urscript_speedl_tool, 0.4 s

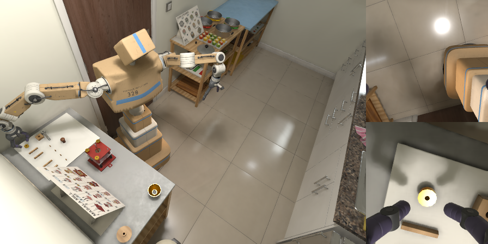R -915 1245 692, 0 100 0, 34 0 94, 37, tips 0 -27 146, 0 27 146. L 317 1051 1070, 0 100 0, -77 0 -64, 126, tips 0 75 146, 0 -74 147. Base. Camera 1305, 8 79 60, 99 -10 0

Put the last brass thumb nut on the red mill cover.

speedl(in_tool([0.001, 0.000, 0.075, 0.00, 0.00, 0.00]), a=5) # right
rq_move(180) # right
set_thumb([0.000, 0.000, 0.000]) # right
set_index([0.000, 0.000, 0.000]) # right
speedl(in_tool([0.000, 0.000, 0.000, 0.00, 0.00, 0.00]), a=5) # left
rq_move(0) # left
set_thumb([0.000, 0.000, 0.000]) # left
set_index([0.000, 0.000, 0.000]) # left
set_base([0.000, 0.000, 0.000])
